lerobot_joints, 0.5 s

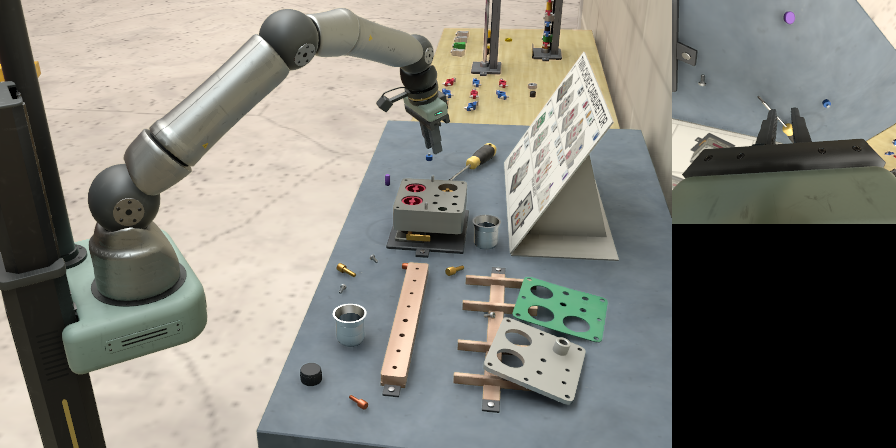R joints 6 49 29 69 -27 52 28, 730 128 82, 26 6 -96, 3 100 7, 20. Torso joints 478. Base. Camera -150 -1234 746, 37 80 -47, 90 -44 -4
{"j1.pos": 5.7, "j2.pos": 49.1, "j3.pos": 29.3, "j4.pos": 69.0, "j5.pos": -27.0, "j6.pos": 52.2, "j7.pos": 28.0, "grip.pos": 18, "t1.pos": 477.6, "forward.pos": 0.0, "left.pos": 0.0, "turn_left.pos": 0.0}

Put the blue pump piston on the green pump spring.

{"j1.pos": -3.9, "j2.pos": 59.7, "j3.pos": 29.5, "j4.pos": 53.2, "j5.pos": -32.4, "j6.pos": 52.4, "j7.pos": 16.7, "grip.pos": 18, "t1.pos": 477.7, "forward.pos": -0.1, "left.pos": -0.1, "turn_left.pos": 0.0}
